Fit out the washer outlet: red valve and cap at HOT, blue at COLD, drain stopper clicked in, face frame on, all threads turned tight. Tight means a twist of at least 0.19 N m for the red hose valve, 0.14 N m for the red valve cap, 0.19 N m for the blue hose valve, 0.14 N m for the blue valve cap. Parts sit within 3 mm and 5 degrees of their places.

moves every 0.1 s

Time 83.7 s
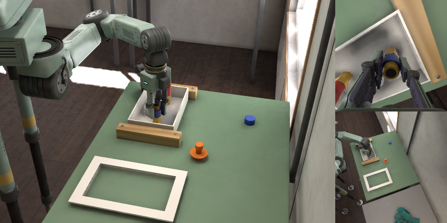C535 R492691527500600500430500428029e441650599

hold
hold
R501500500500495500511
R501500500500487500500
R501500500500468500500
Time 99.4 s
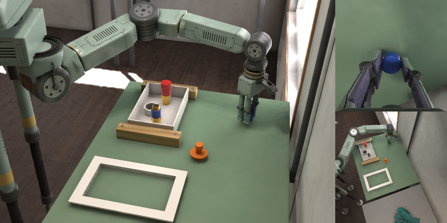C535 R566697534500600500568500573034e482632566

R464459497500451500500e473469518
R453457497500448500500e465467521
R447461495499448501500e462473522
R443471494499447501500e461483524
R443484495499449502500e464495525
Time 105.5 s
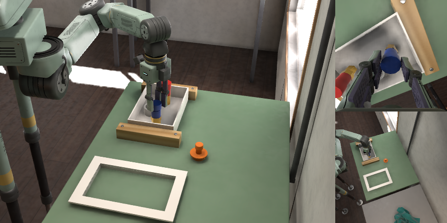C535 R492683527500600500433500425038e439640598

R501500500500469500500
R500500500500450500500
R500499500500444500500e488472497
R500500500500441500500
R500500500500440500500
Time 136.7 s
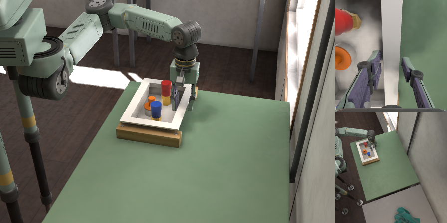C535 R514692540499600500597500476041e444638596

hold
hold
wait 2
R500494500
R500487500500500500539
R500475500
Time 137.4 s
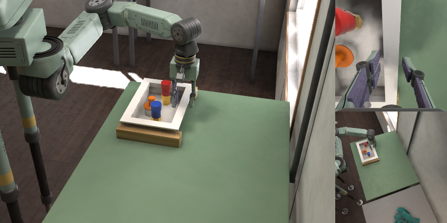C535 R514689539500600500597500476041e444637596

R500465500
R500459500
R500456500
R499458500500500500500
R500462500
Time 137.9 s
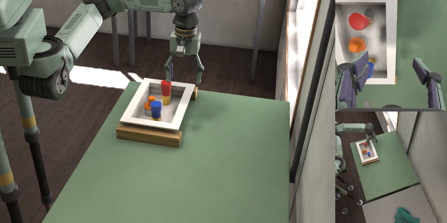C535 R514665540500600500597500476079e444627593

R500472500
R500484500
R500493500
R500498500
hold
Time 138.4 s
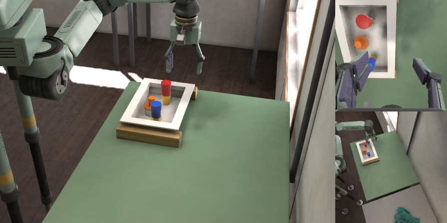C535 R514658539500600500597500476079e444622591

hold
hold
hold
hold
hold
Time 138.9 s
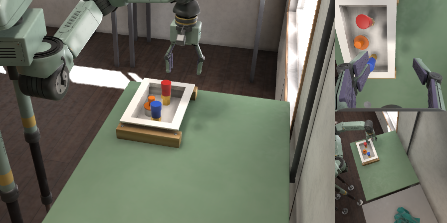C535 R514658539500600500597500476079e444622591

done
